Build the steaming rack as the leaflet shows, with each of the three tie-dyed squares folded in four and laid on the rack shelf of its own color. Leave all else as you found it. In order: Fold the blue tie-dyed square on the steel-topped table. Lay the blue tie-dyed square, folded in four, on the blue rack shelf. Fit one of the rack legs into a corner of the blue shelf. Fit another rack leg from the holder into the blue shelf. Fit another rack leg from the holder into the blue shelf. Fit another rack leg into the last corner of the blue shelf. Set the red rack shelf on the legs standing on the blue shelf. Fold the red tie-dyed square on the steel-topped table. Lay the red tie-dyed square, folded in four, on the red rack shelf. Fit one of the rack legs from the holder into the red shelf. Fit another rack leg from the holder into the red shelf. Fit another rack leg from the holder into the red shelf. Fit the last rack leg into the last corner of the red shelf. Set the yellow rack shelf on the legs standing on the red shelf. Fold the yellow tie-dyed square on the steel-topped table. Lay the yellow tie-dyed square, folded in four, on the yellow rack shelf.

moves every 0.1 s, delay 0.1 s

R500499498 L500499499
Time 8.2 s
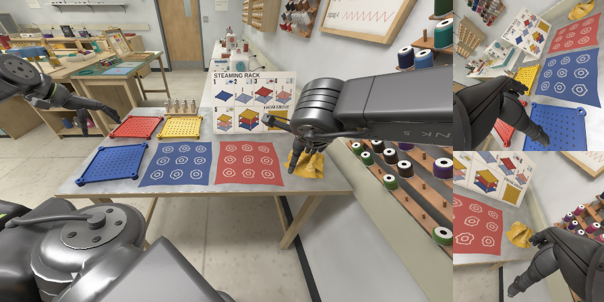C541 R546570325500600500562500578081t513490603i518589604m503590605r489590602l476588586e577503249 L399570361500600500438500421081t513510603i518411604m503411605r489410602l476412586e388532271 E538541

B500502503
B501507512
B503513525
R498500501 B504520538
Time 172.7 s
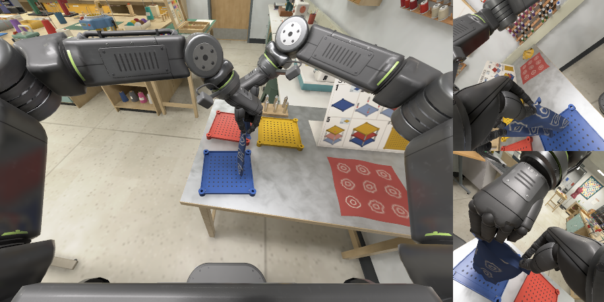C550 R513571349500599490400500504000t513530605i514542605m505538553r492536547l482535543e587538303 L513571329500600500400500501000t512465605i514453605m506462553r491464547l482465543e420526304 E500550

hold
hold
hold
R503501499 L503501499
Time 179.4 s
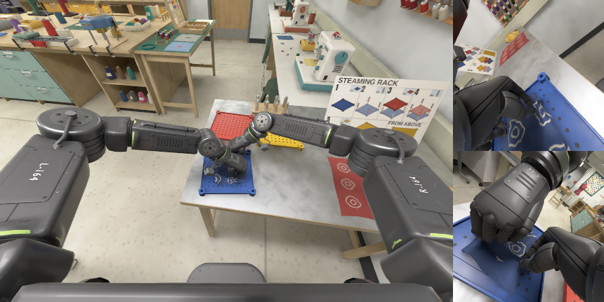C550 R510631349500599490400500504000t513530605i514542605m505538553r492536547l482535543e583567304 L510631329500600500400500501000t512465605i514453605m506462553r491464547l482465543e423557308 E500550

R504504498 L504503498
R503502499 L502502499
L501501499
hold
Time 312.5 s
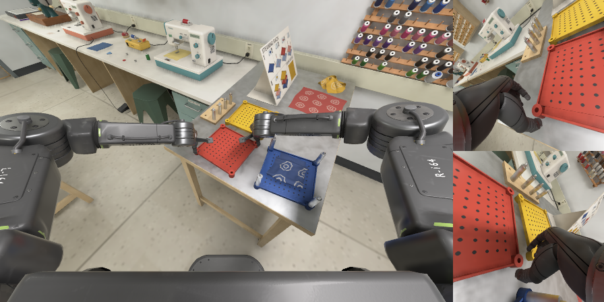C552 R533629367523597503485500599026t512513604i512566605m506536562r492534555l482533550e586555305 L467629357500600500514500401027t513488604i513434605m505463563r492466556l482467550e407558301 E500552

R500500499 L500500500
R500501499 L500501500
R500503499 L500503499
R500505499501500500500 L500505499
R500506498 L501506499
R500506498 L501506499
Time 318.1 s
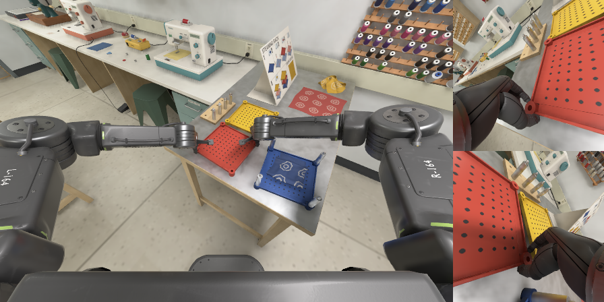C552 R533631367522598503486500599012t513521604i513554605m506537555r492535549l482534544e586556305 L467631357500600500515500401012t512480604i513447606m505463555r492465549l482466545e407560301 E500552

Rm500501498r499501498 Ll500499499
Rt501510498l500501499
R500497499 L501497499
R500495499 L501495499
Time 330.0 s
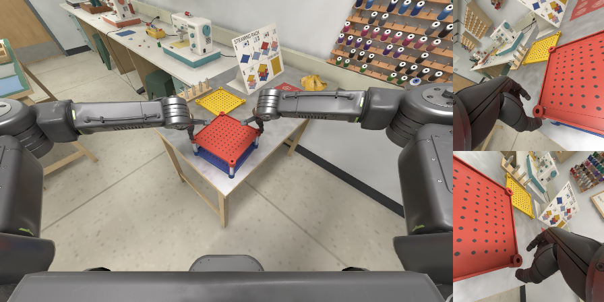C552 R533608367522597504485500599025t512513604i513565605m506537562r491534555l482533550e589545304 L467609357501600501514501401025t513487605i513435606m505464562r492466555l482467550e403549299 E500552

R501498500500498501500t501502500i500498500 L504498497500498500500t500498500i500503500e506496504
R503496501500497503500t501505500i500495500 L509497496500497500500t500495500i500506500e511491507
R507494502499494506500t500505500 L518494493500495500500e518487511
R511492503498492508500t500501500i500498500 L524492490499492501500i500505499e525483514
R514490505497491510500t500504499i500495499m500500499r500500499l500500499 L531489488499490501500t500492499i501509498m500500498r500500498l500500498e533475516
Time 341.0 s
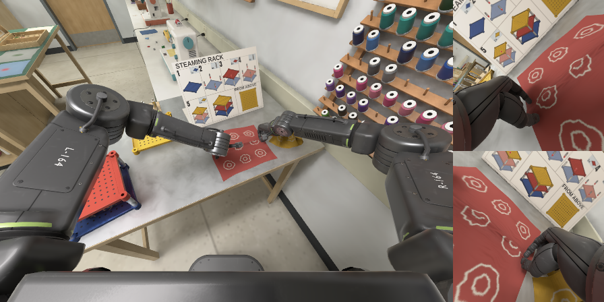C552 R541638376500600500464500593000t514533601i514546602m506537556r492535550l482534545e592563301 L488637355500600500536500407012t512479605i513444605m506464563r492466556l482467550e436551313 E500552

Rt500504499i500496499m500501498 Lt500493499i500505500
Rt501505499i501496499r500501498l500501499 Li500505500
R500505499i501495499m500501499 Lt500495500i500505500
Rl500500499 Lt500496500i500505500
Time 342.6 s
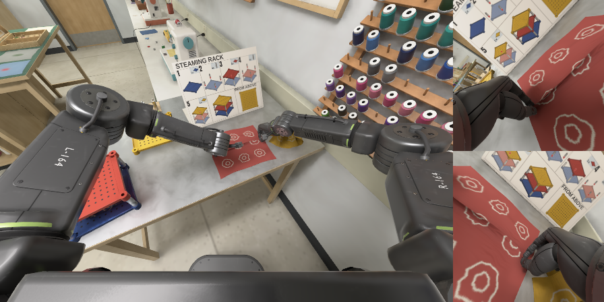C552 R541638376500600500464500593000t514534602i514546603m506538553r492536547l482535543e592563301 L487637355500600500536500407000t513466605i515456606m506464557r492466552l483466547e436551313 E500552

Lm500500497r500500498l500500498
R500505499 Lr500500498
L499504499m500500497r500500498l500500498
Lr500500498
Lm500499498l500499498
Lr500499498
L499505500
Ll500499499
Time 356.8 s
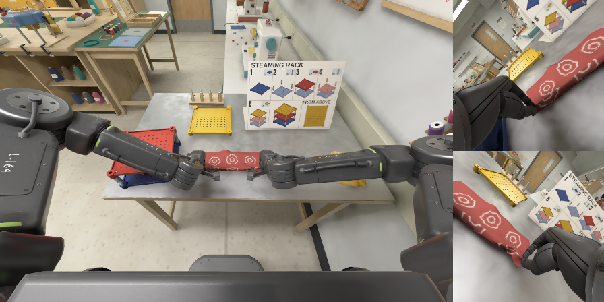C552 R533630332500599515500485599000t512534603i514545604m506538553r492536547l482535543e604564292 L477630332500599515500515401000t512466605i514455606m506463553r492464547l482465542e413550305 E500552

R500511484502500500500 L500512483
R500510484 L499510484502500500500
R500509485 L499509485
R500507488501500500500 L499507488
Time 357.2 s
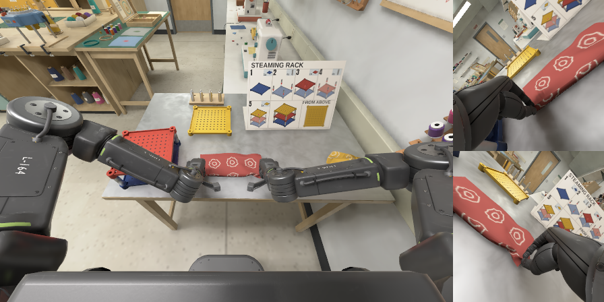C552 R533634327500599516500484599000t512534603i514545604m506538553r492536547l482535543e604567291 L477634327500599516500516401000t512466605i514455606m506463553r492464547l482465542e414553305 E500552

R500505491 L500505492e504502502
L500502495
hold
hold
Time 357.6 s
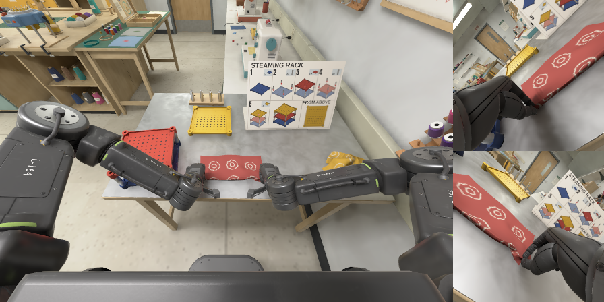C552 R533636324500598517500483598000t512534603i514545604m506538553r492536547l482535543e604569290 L477636324500599517500517401000t512466605i514455606m506463553r492464547l482465542e415555306 E500552

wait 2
Lt501487495i502514494
Rt501501499i500499499m500500502r500500501l500500501 Lt501494497i501508497m500500502r500500501l500500501
Rt501492501i499508501m500499503r500499505l501498505 Lt501506499i500495499m500500505r500501503l501502505
Rt501486502i499514502m500499508l500499505 Lt500515500i499486500r500502507l500501505
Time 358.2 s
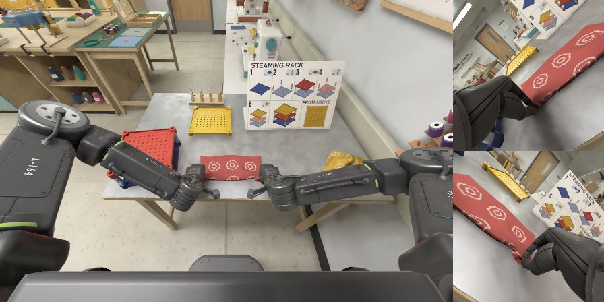C552 R533636324500599517500483599000t512533603i514546604m506538554r492536547l481535543e604569290 L477636324500599517500517401000t512466605i514455606m506463554r492464548l482465543e415555306 E500552

Rt500486502i498514502m500499505r500498507l501498506 Lt500516500i499484500m500500505r500501504l501502506
Lt500512500m500499503l500501503
Rm499500502 Lt500505500i500495500m500500502r500500502l500501502
Lt500501500m500500502l500500501
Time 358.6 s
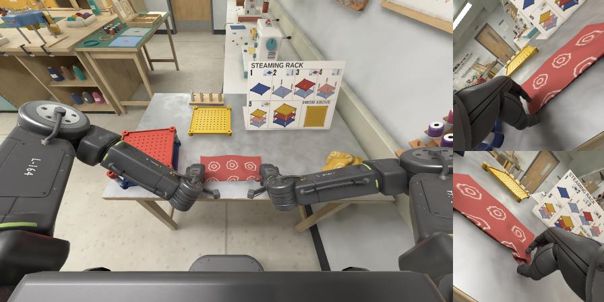C552 R533636324500599517500483599016t512520605i512560606m506537560r492533555l482532550e604569290 L477636324500599517500517401018t513482604i513440606m506462560r492466553l482467549e415555306 E500552

hold
Rm500500502 Lm500501502r500500502
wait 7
R500496499500499500500 L500496499
R500491498 L500492498500501500500e499490501
R499483498498497500500 L500484498499502500500e497483500
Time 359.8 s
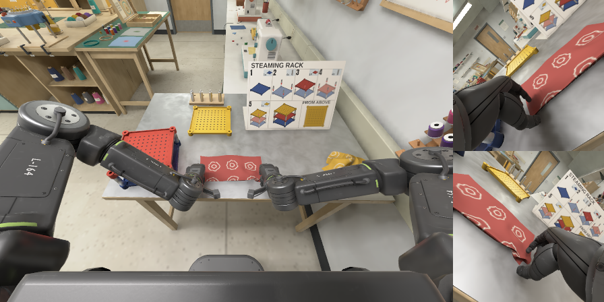C552 R533636324500599517500483599018t512519605i512561606m505536562r492533555l482532550e604569290 L477636324500599517500517401018t513482605i513439606m506464562r492466556l482467550e415555306 E500552

R500478499497496500500 L500478498497504500500
R500476500496493500500 L500477499496507500500
R499480500496490500500 L500480499496510501500
R498484501496487500500 L501485499497513501500
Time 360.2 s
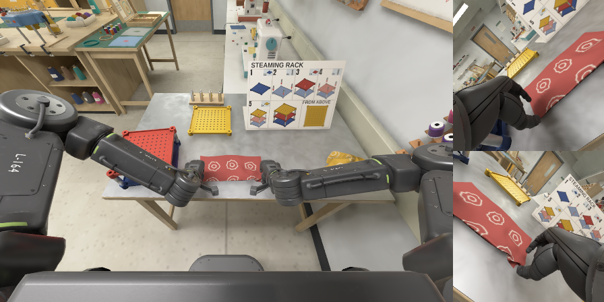C552 R533629324499599514496486599018t512519605i512561606m505536562r492533555l482532550e606564289 L477629323501599514496514401018t513482605i513439606m506464562r492466556l482467550e413548305 E500552

R498488503497484500500e510481493 L502488499497516501500
R497490506497482500500 L503491500498518501500e483494489
R496492508497481500500 L504492500498519501500e481499488
R494493510497481500500 L505493500498519501500e481504488
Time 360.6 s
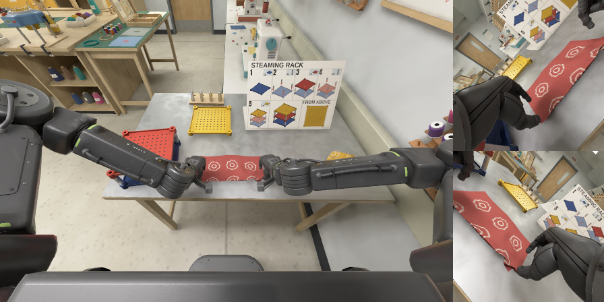C552 R533625325497599510478490597018t512519605i512561606m505536562r492533555l482532550e610558287 L478625323501599511478511403018t513482605i513439606m506464562r492466556l482467550e408543302 E500552

R492494512497481500500 L506493501498518501500e485503490
R491494514498481501500 L508494501498518501500e489505492
R490495516498481501500 L509495501499519501500e492503494
R490496517498482501500 L510496501499519501500e495502496
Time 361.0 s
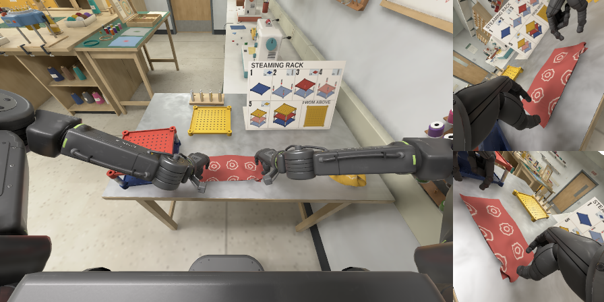C552 R530623329496600505457493590018t512519605i512561606m505536562r492533555l482532550e610553287 L480623324501600508457508410018t513482605i513439606m506464562r492466556l482467550e403544299 E500552

R489496519497482501500 L511497501499519501500e499498499
R488497520497483501500 L511497501498517501500e504493502
R488496519498484501500 L511497502498515501500e507491504
R490497516499488500500e484487513 L509498501499512500500e506491504
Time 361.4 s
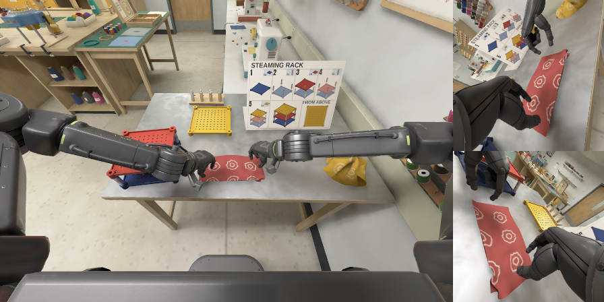C552 R526622335494600501438496579018t512519605i512561606m505536562r492533555l482532550e607547291 L484622324501600506438505421018t512482605i513439606m506464562r492466556l482467550e402543298 E500552

R493498511500492500500e489493509 L507499501499509500500e505495503
R496499505500495500500e494498505 Le504496502
hold
hold
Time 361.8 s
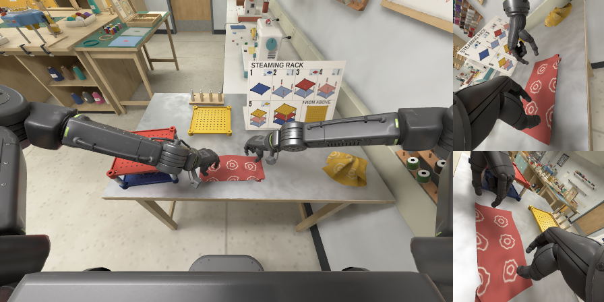C552 R524622339494600499429497571018t512519605i512561606m505536562r492533555l482532550e603544294 L486622325501600504429504429018t513482605i513439606m506464562r492466556l482467550e404541299 E500552

hold
hold
R497500500500498500500 L503500499500502500500
R493500502499495500500e493500506 L507500499500505500500
R488500504499491500500e489499509 L512500499501510501500
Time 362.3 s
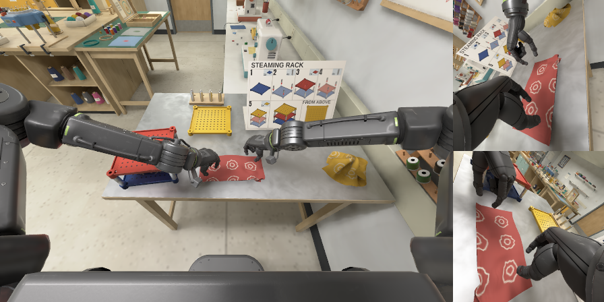C552 R523622340494600499428496569018t512519605i512561606m505536562r492533555l482532550e602543295 L487622325501600504428504430018t513482605i513439606m506464562r492466556l482467550e405540300 E500552

R483500506499487500500e483499513 L516500500501514501500
R480501507499483499500e480502515 L519501500501518501500
R479502508499481499500 L520502500501520501500
R479504507498480500500 L520503500500521501500
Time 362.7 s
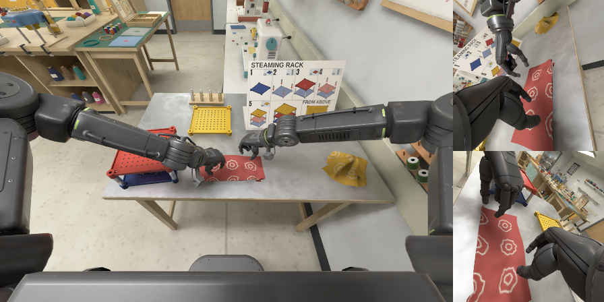C552 R519622342495600496420498559018t512519605i512561606m505536562r492533555l482532550e597543298 L491622325501600504419503441018t512482605i513439606m506464562r492466556l482467550e409538302 E500552

R480504506498480500500 L519504500500521502500
R482505505498480500500 L518505500501521502500
R483506504499480500500 L516507500501520501500
R485508503499480500500 L514508500501520501500
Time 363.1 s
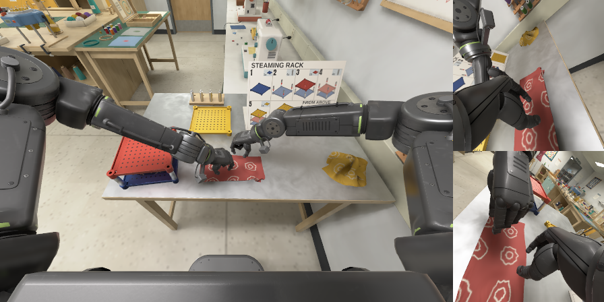C552 R512624344497600493408500539018t512519605i512561606m505536562r492533555l482532550e591549302 L498624325500600505407502463018t512482605i513439606m506464562r492466556l482467550e420532306 E500552

R486509503499480500500 L512509501500520501500
R488511502498482500500 L511510501500519501500
R490513501499484500500 L510513501500516501500
R492518500499487500500 L507518501501513501500e523509506
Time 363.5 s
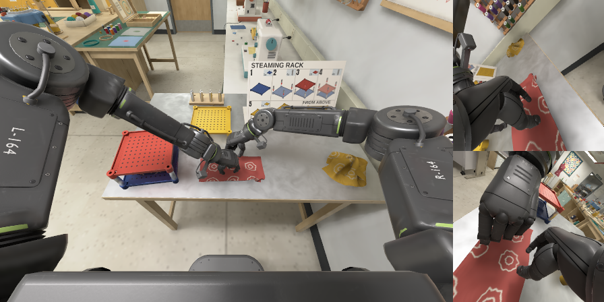C552 R507627346499600490401501517018t512519605i512561606m505536562r492533555l482532550e585558305 L503627326500600505401501486018t512482605i513439606m506464562r492466556l482467550e433527308 E500552

R494523500500491500500 L505522500501509501500
R495521499500494500500e486516503 L503521500500506500500
R497516499e490511502 L502516499
R499508499e495505501 L501509500
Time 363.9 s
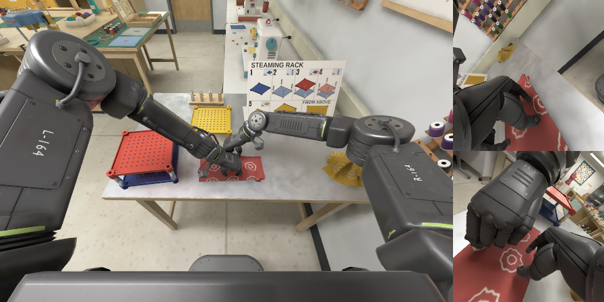C552 R505634346500599489400501504018t512519605i512561606m505536562r492533555l482532550e580564306 L505634326500600505400500499018t512482605i513439606m506464562r492466556l482467550e440531310 E500552

R500504498e497503501
hold
hold
hold
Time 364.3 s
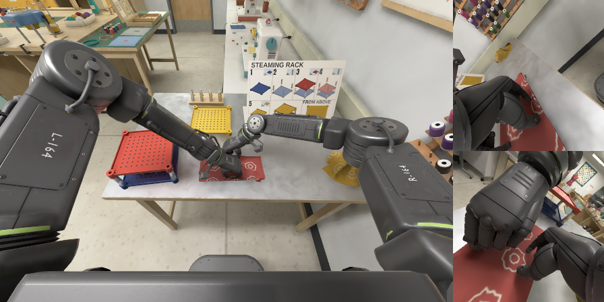C552 R505636346500599489400501503018t512519605i512561606m505536562r492533555l482532550e579565307 L505636327500600505400500500018t512482605i513439606m506464562r492466556l482467550e440533311 E500552

R499500499 L499500499
R499502499 L499502499
R500505499 L500504499
R500506498 L500505499
R500506498 L500506499
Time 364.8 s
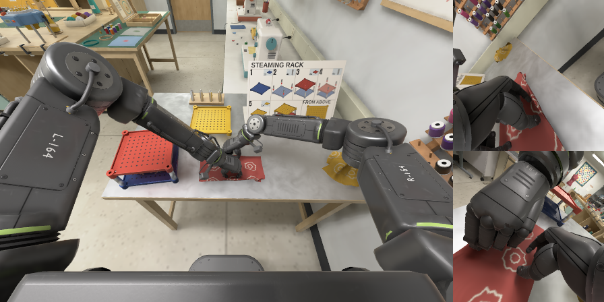C552 R504637346500599489400501503018t512518605i512561606m505536562r492533555l482532550e579565307 L505637327500600505400500500018t513482605i513440606m506464562r492466556l482467550e440534311 E500552

R500507498i500499500 L499506499
R500506499t501500500
Lt501499500
R501505499i501500500 L499505500
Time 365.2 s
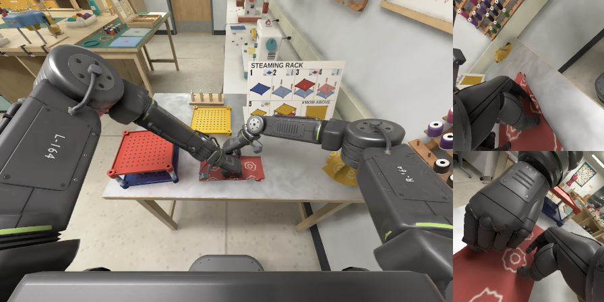C552 R504637347500599490400500503018t512518605i512560605m505536562r492533555l482532550e578566308 L505637328500600506400500500018t512482604i513440605m506464562r492466556l482467550e440535312 E500552

Lt501499500
Rt501501500 Li500501500
Lt501498500
R501505498500499500500
Rt501501500i500499500
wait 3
Rt501503500i500497500 Lt501496500i500503500
Rt500505500i500495500 L500504499t500495500i500505500
hold
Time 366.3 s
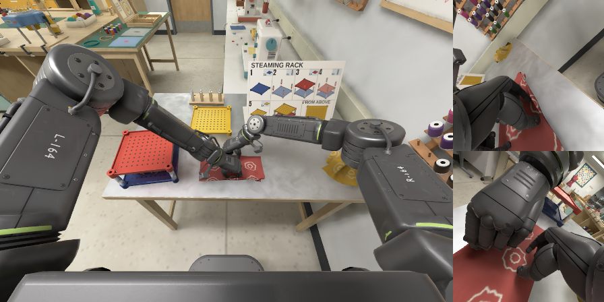C552 R504637347500600490400500502017t512519605i512560605m505536563r492533555l482532550e579566307 L505637328500600505400500500018t512482604i513440605m506464562r492466556l482467550e440534312 E500552

R500504499t500505500i500495500 Lt500495500i500506500
Rt500505500i500494500 Lt501495500i501507500
R500505499t500505500i500494500 Lt501495500
Rt500506500i501494500 Lt501495500i501508500
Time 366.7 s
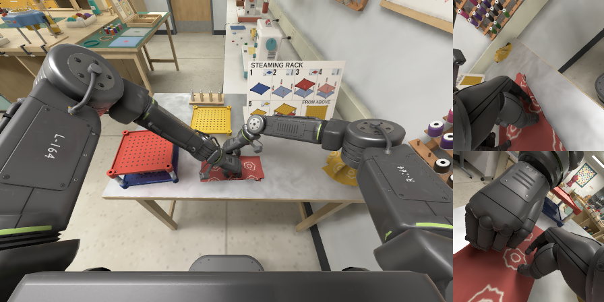C552 R504637347500600490400500502012t512522605i512556606m505536563r492533555l482532550e578566307 L506637327501600505400501500011t512478605i512444606m506464562r492466556l482467550e440534312 E500552

Rt500506500i501493500 Lt500495500i501508499
R501504499t500506500i501493500 Lt500495500i500504499
Rt500507499i501493499 L498505500500501501500t500495500
R500505499t500507499i501493499 L498504500t500494500
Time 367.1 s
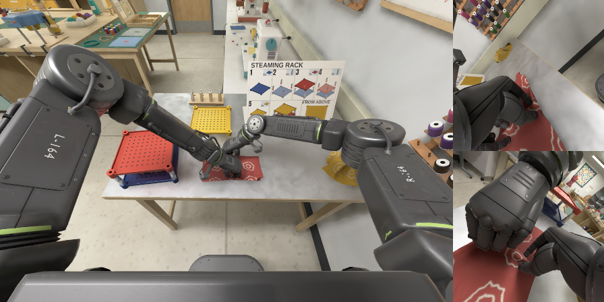C552 R504637347500600490400500502004t513526605i513550606m505536563r492533555l482532550e578566307 L505637327501600505400501500005t512473605i513448606m506464562r492466556l482467550e440535312 E500552

Rt500507499i501493499 Lt500494500
Rt500501500 Lt500494500i500501500
Ri501494499 Lt500493500
Rt500506498 Lt501493500
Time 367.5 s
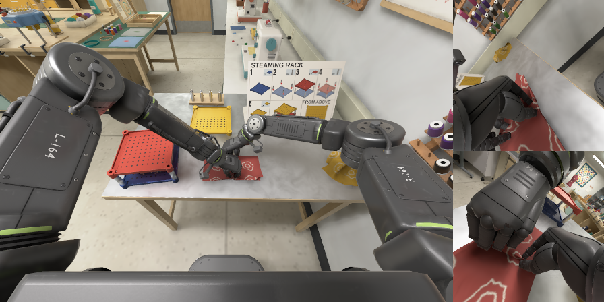C552 R504637347500600490400500502000t513529605i514545606m505536563r492533555l482532550e579566307 L505637328500600506400500500000t512468605i513448606m506464562r492466556l482467550e441534312 E500552

Rt501512496i502490496m500500498r500501498l500501499 Lt501493499
Rt501517495i502485494m500500497r500500497l500500498 L500505499t501492497i501508498r500500499
Lt502486495i502514496m500500498r500500497l500500498
Rm500500497r500500498l501500498 L500504499t503483493i503518494m500500497l501500498
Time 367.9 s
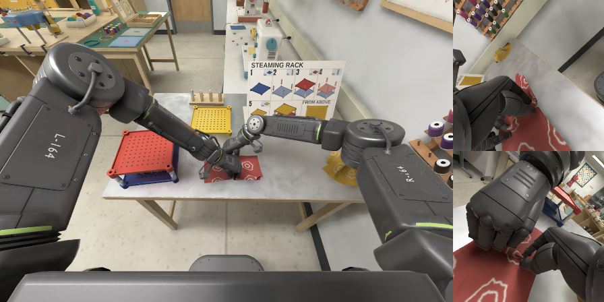C552 R504637347500600490400500502000t514532605i519543606m505537560r492534553l482533548e579566307 L505637327500600506400500500000t511464605i513450605m506463562r492466555l482467550e441534312 E500552

Rt500514495m500500497r500500498l501500498 Lt503483494
Rt501514495r500500498 Lm500500497r500500498l501499498
Rm500500497r500500498l500500498 Lm500500497r500500498
Rr499500498l500500498 Lr500500498l500500498
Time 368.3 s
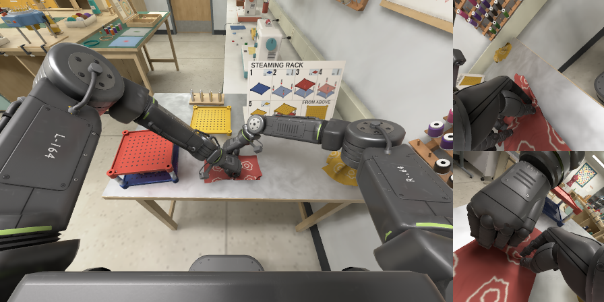C552 R504637347500599490400500502000t514533604i520543606m505537557r492533551l483533546e579566307 L505637327500600506400500500000t511464605i513451605m506463559r492466552l483467547e441534312 E500552

Rm500500497r499500498 Lm500500497r500500498l500500498
Rr500501498l500501498 L500505499r500500498
Rm500501498 Lm500500497r500500498l500500498
Rr500501499 L500504499r500500498
R500505498m500501499l500501499 Lm500500498r500499498l500499498
Rr499501499 Lm500499498
hold
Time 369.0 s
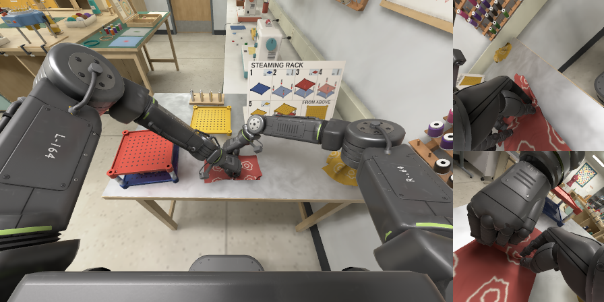C552 R504637347500600490400500502000t514533604i520543606m505538553r492534548l482534543e579566307 L505637328500600506400500500000t511464605i513451605m506463554r492466548l482466543e441534312 E500552

R500504499r500501499 Lr499499499
Rt501514495r500501499l500501500 Ll500499500
hold
Lr500499500
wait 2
R500503499 L500503499t503484494i503514495
R500501499t500513495i496487494 L500501499t502485494i502513495
R500497498t500512496i496488495 L499498498t503485495
R501493498 L499494498t502486495i501513496
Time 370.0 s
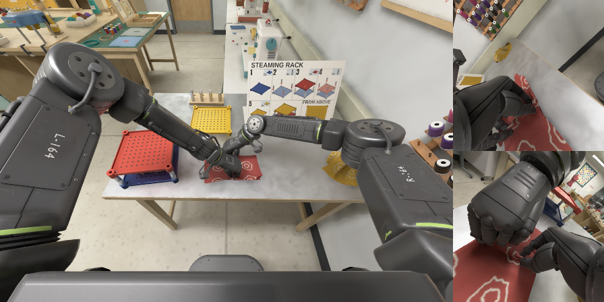C552 R504637346500599490400501502000t513533604i521543606m505538553r491536547l482535543e579566307 L505637327500600506400500500000t511464605i513451605m506462552r491464547l482465543e441534311 E500552

R501489498 L500490498i502512496
R500486499 L500487498
R500486499 L500486498
R500486499 L499486498e497489497
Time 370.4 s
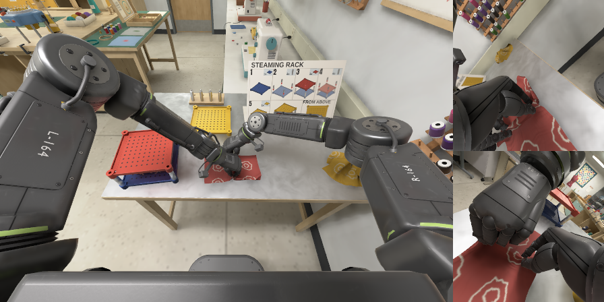C552 R505634346500599490400500502000t511533604i516544606m505538553r491536547l482535543e580564306 L505634327500600505400500501000t511464605i513451606m506462552r491464547l482465543e440531310 E500552

R500486499499500500500 L499486499500499500500
R500486499 L500486499
R500486499 L500487499
R500487499 L500488498
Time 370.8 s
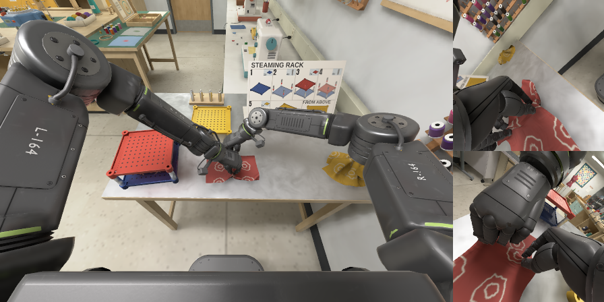C552 R505629346500599489400500502000t511533604i516544606m505538553r491536547l482535543e581562306 L505629327500600506400500500000t511464605i513451606m506462552r491464547l482465543e440527309 E500552

R500490499 L500491499
R500493499 L499494499
L499497499
hold
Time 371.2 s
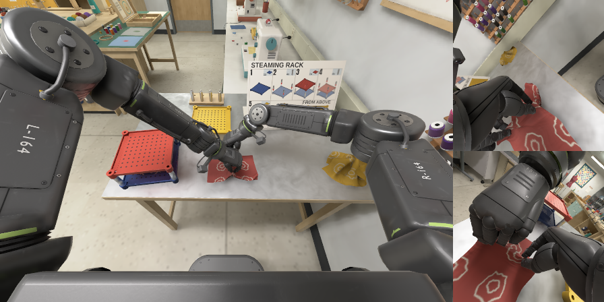C552 R505626346500599489400500502000t511533604i516544606m505538553r491536547l482535543e582560307 L505626327500600505400500500000t511464605i513451606m506462552r491464547l482465543e440524308 E500552

L500499499
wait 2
R500497499 L500496499
R500492499 L500492499
R500486499e501491501 L499486499e499490496
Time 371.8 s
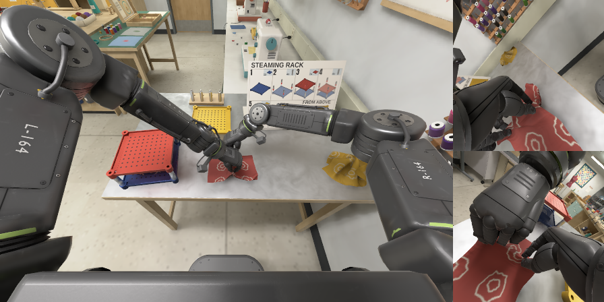C552 R505625346500599489400500502000t511533604i516544606m505538553r491536547l482535543e582560306 L505625327500600505400500500000t511464605i513451606m506462552r491464547l482465543e440524308 E500552

R500480499e501488501 L499481498e498486494
R499476499e502486501 L499476498e499482492
R499473499e502487500 L500473499499501500500e500480491
R499472499501499501500e503487500 L500472499e501479490
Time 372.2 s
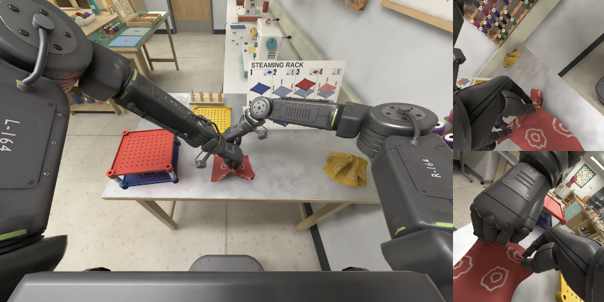C552 R505619346500599489400500502000t511533604i516544606m505538553r491536547l482535543e583556306 L505619327500600506400500500000t511464605i513451606m506462552r491464547l482465543e439519306 E500552

R500472499 L500472499
R500472499 L500472499
R500472499500500500500 L500472499
R502472499 L501472499
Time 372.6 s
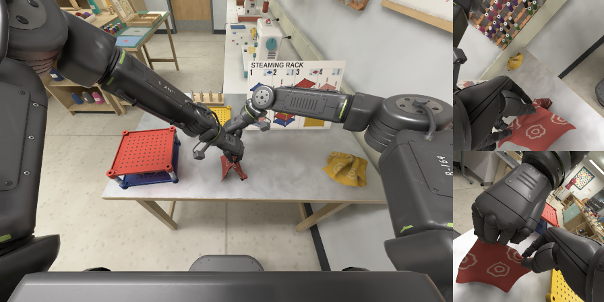C552 R505609346499599490400499502000t511533604i516544606m505538553r491536547l482535543e584551306 L505609327500600505400500500000t511464605i513451606m506462552r491464547l482465543e439511302 E500552

R503472499 L503472499e498484489
R505472499 L505472498e498486490
R506472499 L506472499e498487490
R507472499 L507473499e500487490
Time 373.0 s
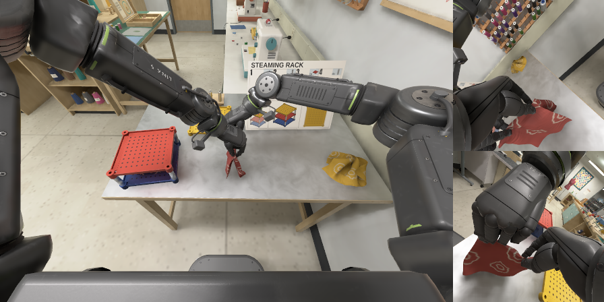C552 R506600346499599490400500502000t511533604i516544606m505538553r491536547l482535543e586547305 L506600327500600505400500500000t511464605i513451606m506462552r491464547l482465543e439505298 E500552

R508473499 L508473499e500489491
R509473499 L509473499e500490492
R509474499 L509474499e500491493
R510474499 L510474499e501492493
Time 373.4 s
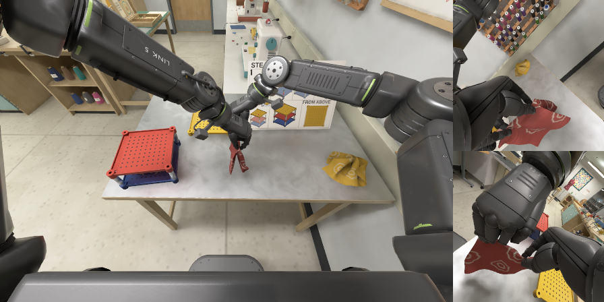C552 R509591346499599490400500502000t511533604i516544606m505538553r491536547l482535543e588543304 L509591327500600505400500500000t511464605i513451606m506462552r491464547l482465543e439500294 E500552

R511475499 L511475499e501493494
R513475498 L512475498e502494495
R514475498 L513475498e502495496
R514477499 L513477498e502497497
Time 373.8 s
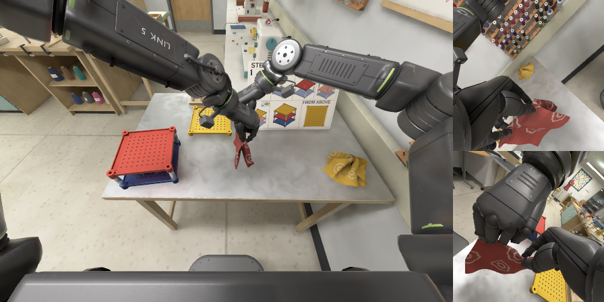C552 R513583346499599490400499502000t511533604i516544606m505538553r491536547l482535543e590539302 L513582327500600505400500500000t511464605i513451606m506462552r491464547l482465543e440497291 E500552

R513479499 L512479499e501499499
R510484499 L510484499e501501501
R507489499 L507489499e500502502
R503494499 L503494499
